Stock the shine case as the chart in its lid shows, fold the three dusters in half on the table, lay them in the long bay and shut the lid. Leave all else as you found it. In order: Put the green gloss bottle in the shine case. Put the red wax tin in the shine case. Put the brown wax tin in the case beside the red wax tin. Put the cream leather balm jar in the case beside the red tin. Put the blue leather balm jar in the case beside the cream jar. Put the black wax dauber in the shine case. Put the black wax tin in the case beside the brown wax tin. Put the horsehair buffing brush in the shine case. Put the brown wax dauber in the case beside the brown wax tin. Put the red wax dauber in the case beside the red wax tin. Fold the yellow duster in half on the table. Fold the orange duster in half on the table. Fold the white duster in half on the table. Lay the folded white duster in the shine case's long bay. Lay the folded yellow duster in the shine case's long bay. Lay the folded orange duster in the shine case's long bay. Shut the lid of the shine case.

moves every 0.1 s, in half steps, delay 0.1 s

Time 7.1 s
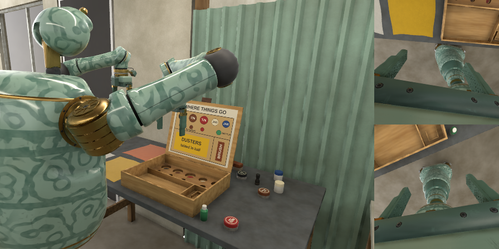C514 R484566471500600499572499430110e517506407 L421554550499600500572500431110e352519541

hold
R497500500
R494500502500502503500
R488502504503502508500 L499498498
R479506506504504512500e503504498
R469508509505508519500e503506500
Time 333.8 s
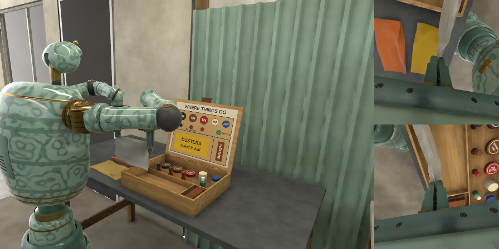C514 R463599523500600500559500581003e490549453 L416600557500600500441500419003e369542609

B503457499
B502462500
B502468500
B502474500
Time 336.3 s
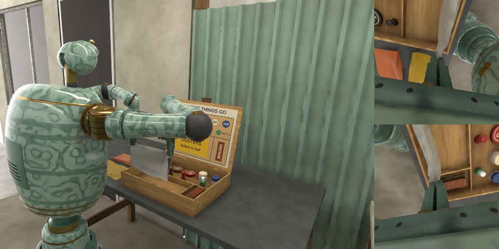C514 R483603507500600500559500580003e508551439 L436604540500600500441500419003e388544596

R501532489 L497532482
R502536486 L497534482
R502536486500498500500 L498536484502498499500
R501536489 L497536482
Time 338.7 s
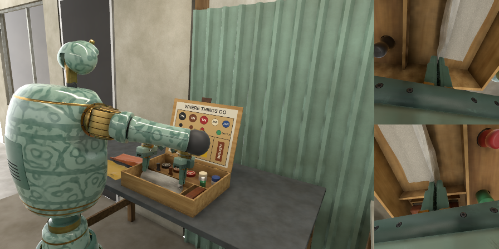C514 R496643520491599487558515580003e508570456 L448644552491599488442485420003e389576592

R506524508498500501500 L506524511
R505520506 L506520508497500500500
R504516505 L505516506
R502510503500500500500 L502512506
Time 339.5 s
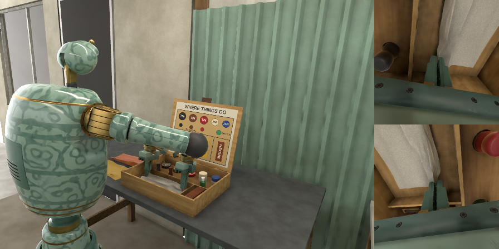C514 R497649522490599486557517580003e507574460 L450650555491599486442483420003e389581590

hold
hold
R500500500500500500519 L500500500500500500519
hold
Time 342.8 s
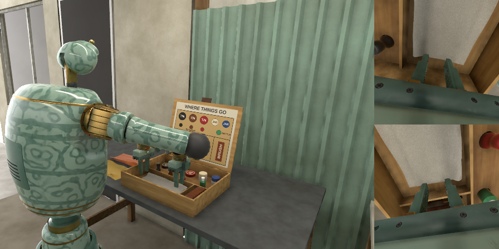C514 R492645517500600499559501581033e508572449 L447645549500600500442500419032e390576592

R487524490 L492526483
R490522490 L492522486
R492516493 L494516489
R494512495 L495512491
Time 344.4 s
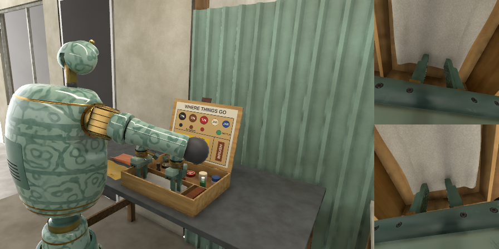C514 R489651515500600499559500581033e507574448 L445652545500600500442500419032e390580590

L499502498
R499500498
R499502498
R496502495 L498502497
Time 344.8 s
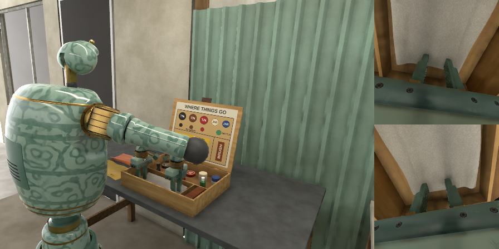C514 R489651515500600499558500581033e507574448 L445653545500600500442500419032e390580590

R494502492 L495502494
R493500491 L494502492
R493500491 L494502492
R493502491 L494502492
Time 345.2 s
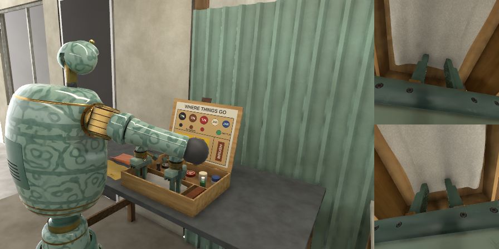C514 R488652513500600500558500581033e507575447 L444653544500600500442500419032e390581590

R493502491 L494502492
R493500491 L493502491
R493500491 L493502491
R493500491 L493502491
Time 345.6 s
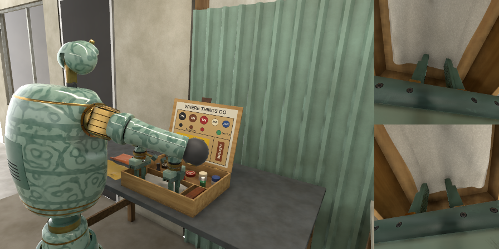C514 R487652511500600499558500581033e507575445 L443653543500600500442500419031e390581590

R494500492 L494500492
R495500494500500500497
L496502498
hold
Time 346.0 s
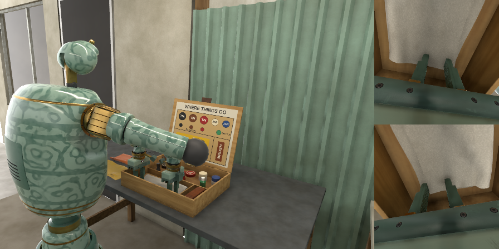C514 R486653510500600500558500581030e506575444 L442653541500600500442500419032e390581589

hold
hold
hold
R500488500500500500503 L500490500
R498474501 L500476500
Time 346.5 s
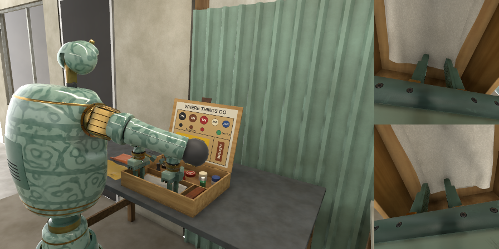C514 R486652510500600499558500581033e506574444 L442652541500600500442500419032e390580590

R498462501 L500460500
R500454503 L498450501
R499442506 L497442502
R495436509501500502500 L493438508
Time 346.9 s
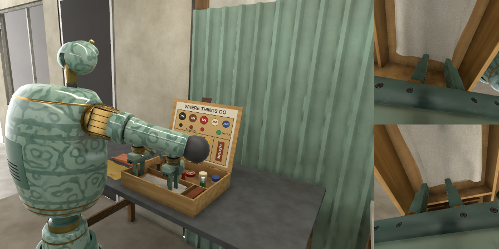C514 R486642510500600500558500581033e507570443 L442642541500600500442500419032e391573592

R486436521 L483438521
R476440534500500500500 L471442538
R464446548 L461450551
R456456557 L453458557
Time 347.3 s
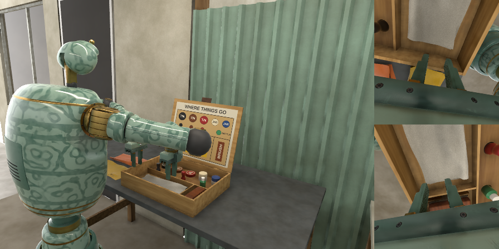C514 R482630516500600500558500581033e508566447 L438631547500600500442500419032e387566597

R451470561 L447470559
R447482559 L445480560e427494539
R441492558498502501500 L441492561500500503500e421502536
R440498559 L438500560
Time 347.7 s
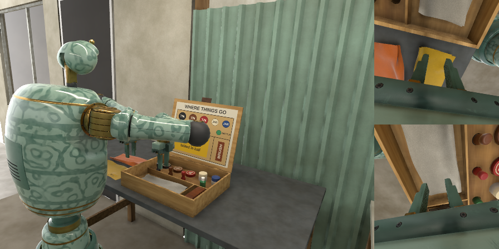C514 R472625528500600500558500581033e509564464 L427626560500600500442500419032e373561606

R437500559 L436502562500502503500
R435500560501502502500 L436502562498502501500
R437500559 L437500559498502501500
R438500558500502503500 L437500559
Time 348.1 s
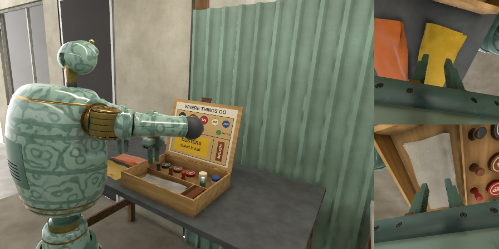C514 R458625541499600499560501580033e504563483 L413626573500600499441499419032e354561612

R438500558 L438502560500500503500
R437500559 L438502560500502503500
R437502559500500500500 L440502559
R438502558500502500500 L440502559498502501500
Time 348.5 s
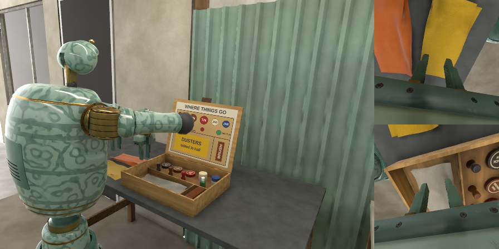C514 R445625554499600498560503580033e496563499 L400626587498600498440498420032e335561613

R442506555501502502500 L441508558
R446516554 L444518556
R451534551500500503500 L450534554500500503500
R461548545 L458546550
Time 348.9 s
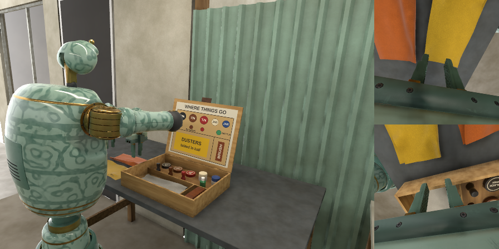C514 R432628566498600497561504579033e484564513 L388629599498600497439497421032e319562610

R473558534498500501500 L469554539498500501500
R483560521 L480556526498500501500
R493558511 L490554513
R500552503 L495548504
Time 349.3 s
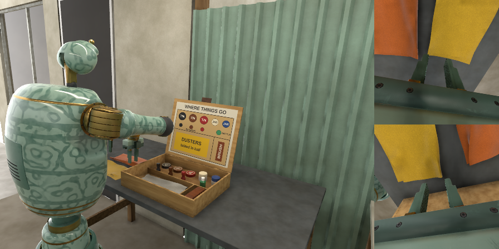C514 R427642573497600495561505579033e473575519 L382643607496600496439494421032e314567608

R500540500 L498538501
R502530499 L500530500
R500516500 L500516500
R502506499
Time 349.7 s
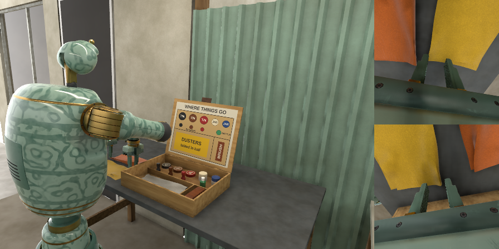C514 R427648573497600496561505579033e472578518 L381650607496600496439494421032e315570607

hold
hold
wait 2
R499508498500500500497 L504508502
R499516498502500499495 L506516505502500499496
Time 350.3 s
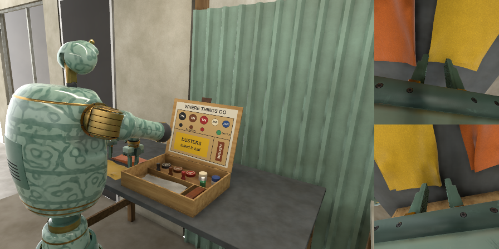C514 R427649573497600496561505579033e472579518 L381650607497600496439495421032e315570607

R500520497 L506520505
R500518497 L506518505502500499500
R499512498
hold
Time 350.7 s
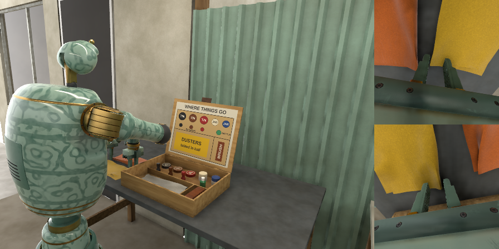C514 R427653572497600497561504579028e471582518 L383654608497600497439496421028e317572608

R499498498502500499500 L500498500502500499500
hold
L499500498
hold
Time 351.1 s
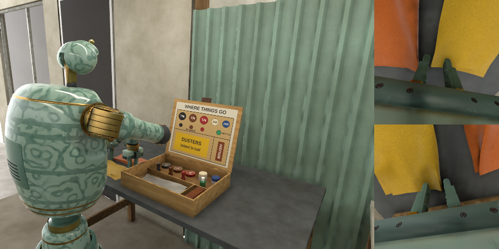C514 R427653572498600497561503579028e471582518 L383654608498600497439497421028e316572608

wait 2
R500500500 L500500500
R500504500 L500502500
L500504500
R499504498 L499506498
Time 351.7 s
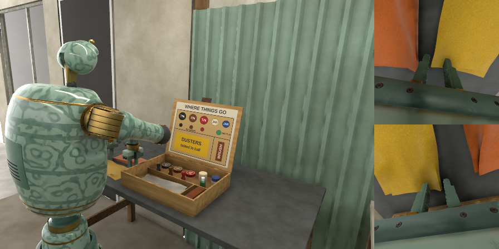C514 R427653572498600497561503579028e471582518 L383654609498600498439497421028e316572607

R499504498 L499506498
R500506497 L500504497
R502506499 L500504497
R500506500 L499506498
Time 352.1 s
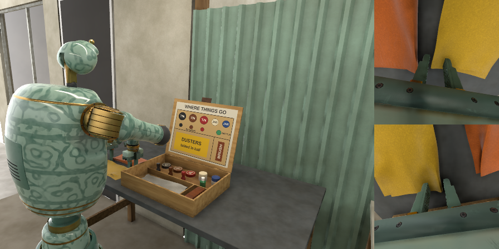C514 R427654572498600497561503579028e471583517 L383655608498600498439497421028e317573607

R500504500 L500506500
R500506500
hold
hold
R498504497500500500497 L498506497500500500497
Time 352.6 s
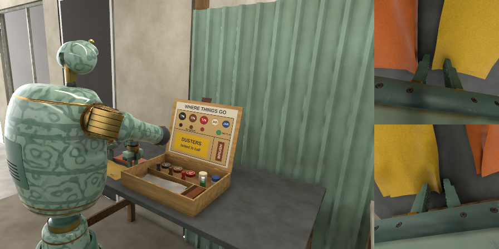C514 R427655572498600497561504579028e471583517 L383656608498600498439497421028e317573607

R495504494 L496504495
R494504492500500500497 L495504494499500498497
R491504489 L494504492
R490504487500500500497 L494504492500500500497
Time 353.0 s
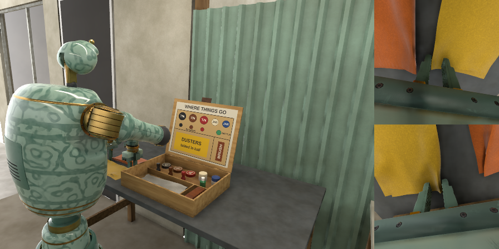C514 R426655571498600497561504579022e471583517 L382656608498600497439496421022e316573607

R490504487 L493504491
R490504487500500500496 L493506491500500500497
R489504486 L493504491
R489504486498500501495 L493504491500500500497
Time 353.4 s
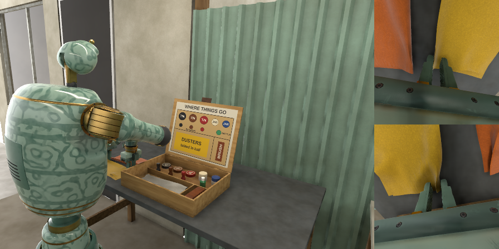C514 R425655569498600498561503579018e472583517 L381656606498600497439497421015e315573607

R487504487 L493504491
R491504489 L494504492
R494504492
hold
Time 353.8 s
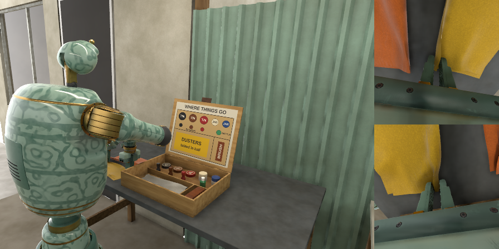C514 R423655568498600498561503579014e472583516 L381656605498600498439497421011e314573607

hold
R493502491500500500493 L494504492498500501494
R490502487500500500493 L491502489498500501494
R493502491498500501494 L493502491500500500494
hold
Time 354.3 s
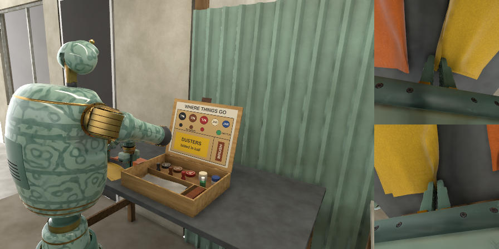C514 R422655567498600498561503579006e472583516 L380655604498600497439497421012e314573607

hold
L496502498
hold
hold
hold
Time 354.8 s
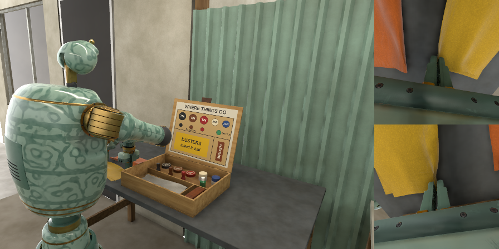C514 R422655567497600498561504579005e472583516 L380655604498600498439497421003e313573606

hold
R500500500500500500500 L500498500500500500500
hold
R499500498500500500495 L499500498
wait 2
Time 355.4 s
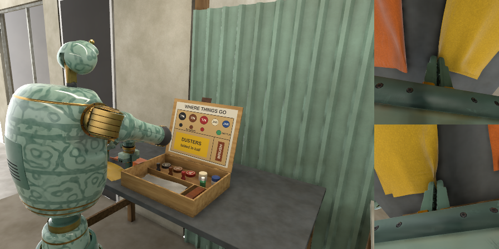C514 R422655567497600498561503579003e472583516 L380655604499600498439497421003e313573606

hold
R499500498500500500508 L500500500500500500508
hold
hold
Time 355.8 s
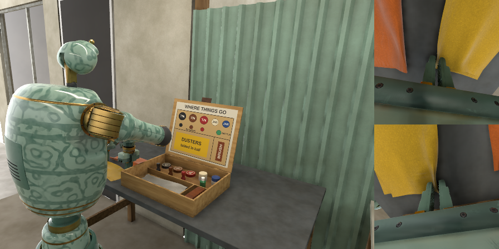C514 R422655567497600498561503579010e472583516 L380655604499600498439497421011e313573606

hold
R500500500500500500490 L499500498500500500495
L499500498500500500495
hold
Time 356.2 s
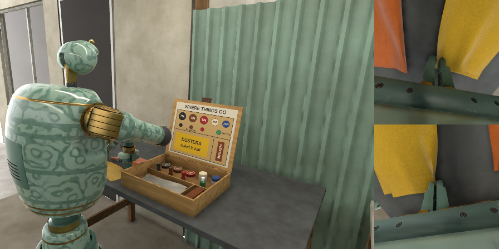C514 R422655567497600498561503579003e472583516 L380655604499600498439497421003e313573606

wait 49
R499494496 L499496498
R498490494 L496490498
R496484495499500498500 L495482496
R496478495 L495476494
